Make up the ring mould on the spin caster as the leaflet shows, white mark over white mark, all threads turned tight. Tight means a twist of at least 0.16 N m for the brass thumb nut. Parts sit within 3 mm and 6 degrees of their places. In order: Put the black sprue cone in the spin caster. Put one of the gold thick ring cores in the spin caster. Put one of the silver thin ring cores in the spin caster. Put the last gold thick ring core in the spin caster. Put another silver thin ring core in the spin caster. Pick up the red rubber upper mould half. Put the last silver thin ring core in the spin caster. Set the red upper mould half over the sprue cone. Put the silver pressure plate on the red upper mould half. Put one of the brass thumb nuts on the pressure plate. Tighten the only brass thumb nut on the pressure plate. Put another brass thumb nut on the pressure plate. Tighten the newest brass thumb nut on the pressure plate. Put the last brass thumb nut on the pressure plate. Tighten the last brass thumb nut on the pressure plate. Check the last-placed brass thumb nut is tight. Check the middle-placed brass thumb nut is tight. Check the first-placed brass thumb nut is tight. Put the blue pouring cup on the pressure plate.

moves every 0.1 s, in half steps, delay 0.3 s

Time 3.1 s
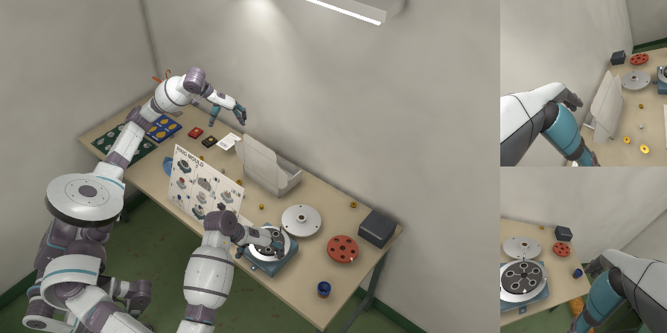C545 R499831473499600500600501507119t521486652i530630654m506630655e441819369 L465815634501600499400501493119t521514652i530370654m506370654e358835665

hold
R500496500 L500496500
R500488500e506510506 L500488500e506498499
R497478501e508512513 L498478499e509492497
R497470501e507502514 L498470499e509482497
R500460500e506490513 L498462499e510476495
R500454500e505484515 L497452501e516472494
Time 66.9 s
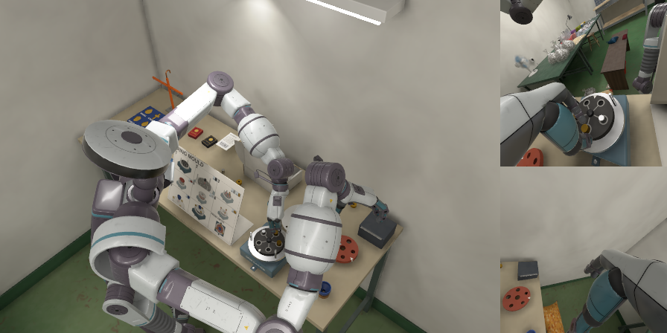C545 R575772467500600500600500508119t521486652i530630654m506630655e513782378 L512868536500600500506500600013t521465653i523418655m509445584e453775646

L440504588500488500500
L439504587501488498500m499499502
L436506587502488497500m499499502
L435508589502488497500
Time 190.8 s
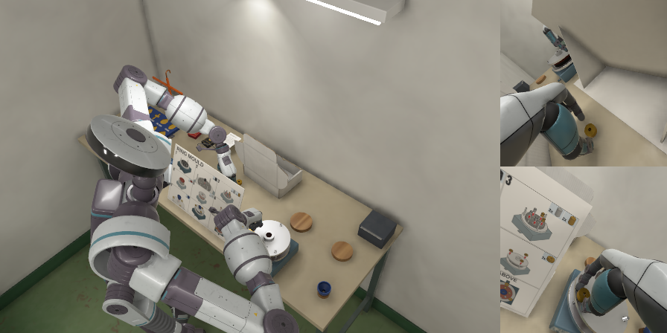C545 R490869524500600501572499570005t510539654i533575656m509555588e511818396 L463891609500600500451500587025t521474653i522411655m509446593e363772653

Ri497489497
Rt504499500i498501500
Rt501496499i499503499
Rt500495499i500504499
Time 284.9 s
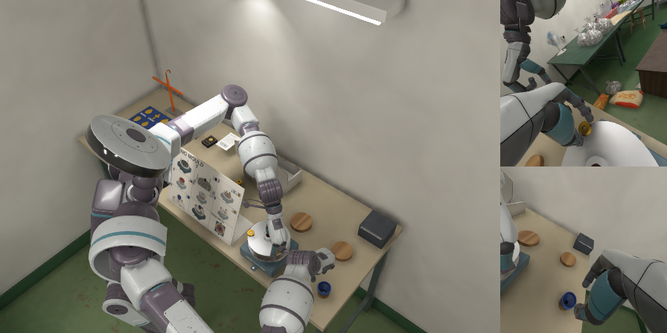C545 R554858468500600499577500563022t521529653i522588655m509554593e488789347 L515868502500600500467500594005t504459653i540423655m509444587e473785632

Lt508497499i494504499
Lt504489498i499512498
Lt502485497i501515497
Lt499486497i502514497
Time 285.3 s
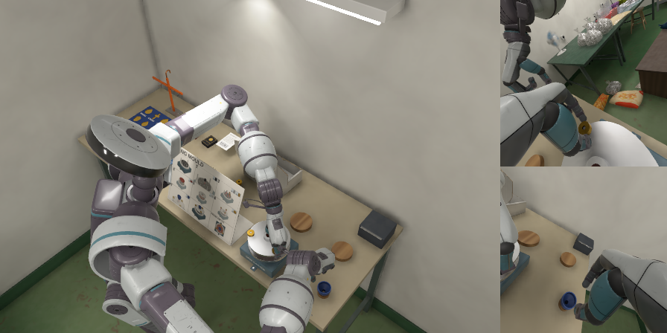C545 R554858468500600499577500563022t521529653i522588655m509554593e488789347 L515868502500600500467500594015t521466653i524417655m509444587e473785632

Lt498487497
Lt497486497i504514497
Lt496485497i505514496
Lt496484497i506515496
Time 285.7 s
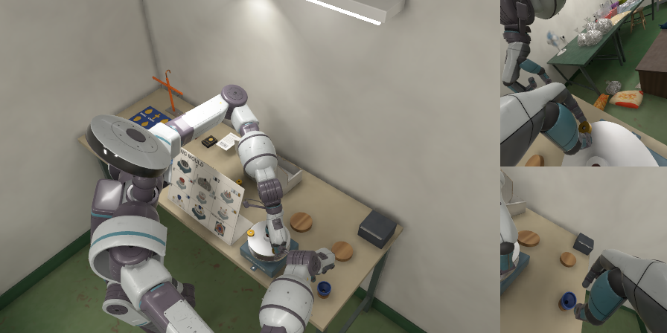C545 R554858468500600499577500563022t521529653i522588655m509554593e488789347 L515868501500600500467500594011t520464653i524420655m509444587e473785632

Lt496483497i505516496
Lt498482497i504516496
Lt500482497i502516496
Lt502483498i500516496
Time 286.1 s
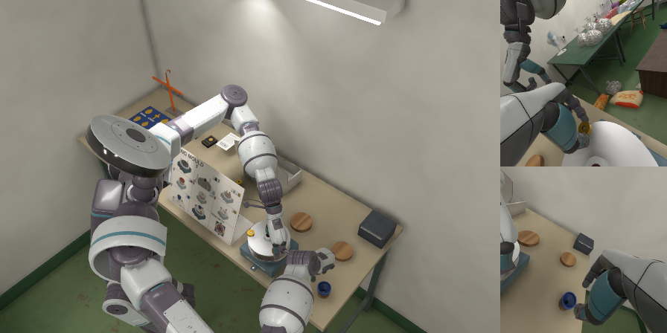C545 R554858468500600499577500563022t521529653i522588655m509554593e488789347 L515868502500600500467500594008t513462653i532422656m509444587e473785632

Lt496496500i503503500
Lt496500500i504499500
Lt497501500
Lt502505500i499495500
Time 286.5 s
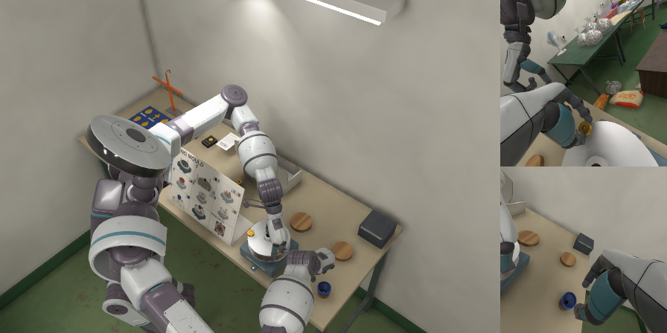C545 R554858468500600499577500563022t521529653i522588655m509554593e488789347 L515867502500600500467500594001t505457653i539427656m509444587e473785632

Lt509508500i491492500
Lt515509500i485491500
Lt515507500i485494500
Lt510500499i491501499
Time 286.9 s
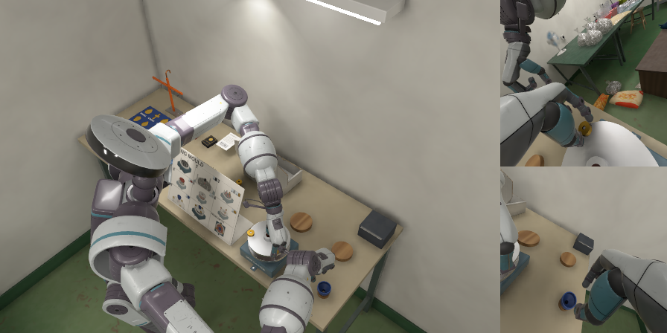C545 R554858468500600499577500563022t521529653i522588655m509554593e488789347 L515868501500600500467500594008t507461654i538421656m509444587e473785632

Lt505492498i497509498
Lt503486497i501514497
Lt499486497i502514497
hold
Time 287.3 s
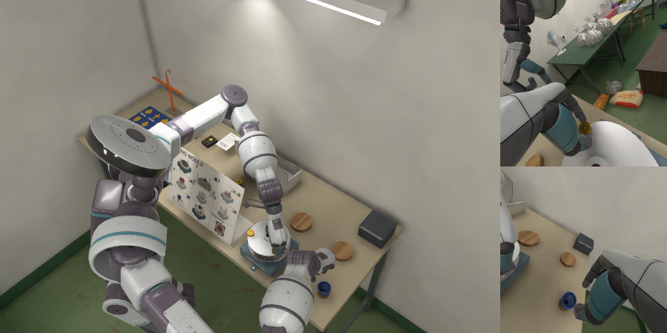C545 R554858468500600499577500563022t521529653i522588655m509554593e488789347 L515868502500600500467500594013t521465653i523419655m509444587e473785632

Lt497486497i503514497
Lt497486497i505514497
Lt496485497i506515496
Lt496483497i506516496
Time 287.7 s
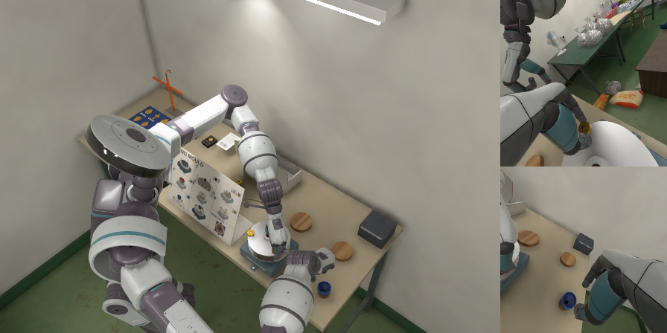C545 R554858468500600499577500563022t521529653i522588655m509554593e488789347 L515868502500600500467500594011t520464653i524420655m509444587e473785632

Lt497482497i504516496
Lt498482497i502516496
Lt501482498i500516496
Lt497495500i503504500
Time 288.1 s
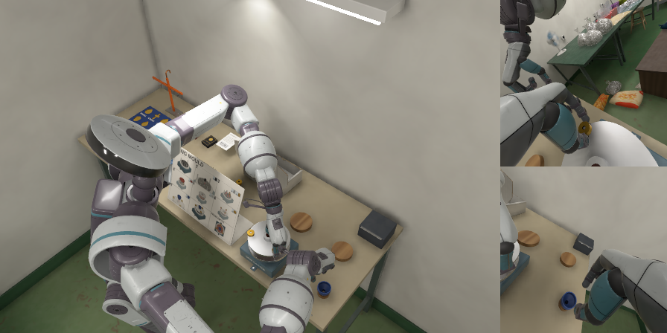C545 R554858468500600499577500563022t521529653i522588655m509554593e488789347 L515867502500600500467500594007t511461653i534423656m509444587e473785632

Lt497499500i504500500
Lt496501500i504498500
Lt499503500i501496500
Lt506507500i494493500
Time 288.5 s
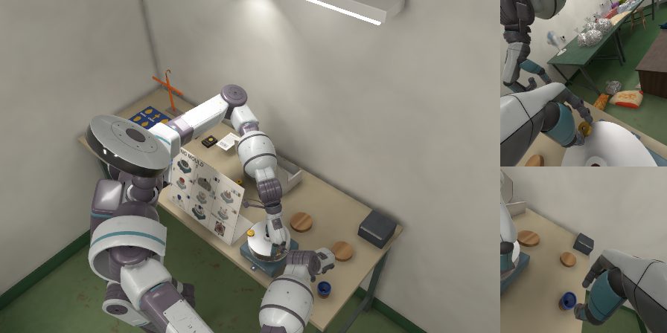C545 R554857468500600499577500563022t521529653i522588655m509554593e488789347 L515867502500600500467500594001t505457653i540427656m509444587e473785632

Lt514509500i487491500
Lt516508500i484493500
Lt512503499i488498499
Lt507495499i495506499
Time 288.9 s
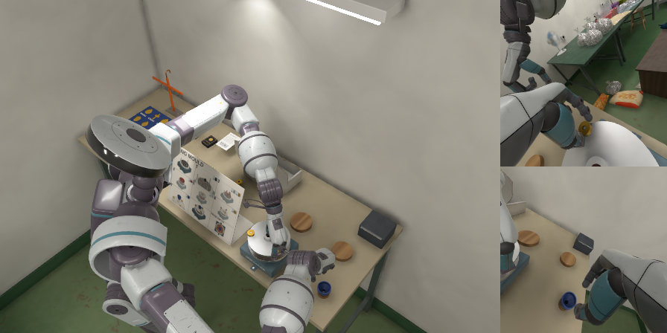C545 R554858468500600499577500563022t521529653i522588655m509554593e488789347 L515868501500600500467500594011t510463654i535419656m509444587e473785632

Lt503488498i499513498
Lt502485497i501514497
Lt498487497i502514497
Lt498487497i504514497
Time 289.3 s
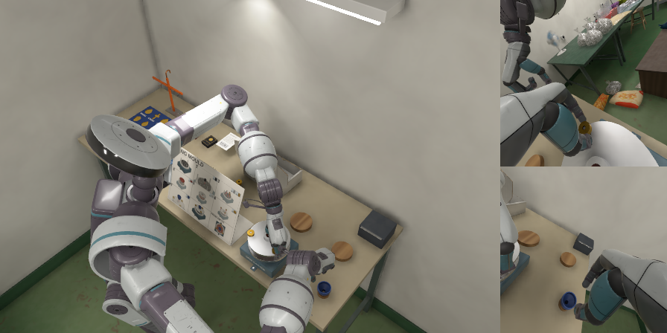C545 R554858468500600499577500563022t521529653i522588655m509554593e488789347 L515868501500600500467500594012t522464653i523420655m509444587e473785632

Lt497486497i505514497
Lt497485497i505514496
Lt497484497i505515496
Lt497483497i504515496
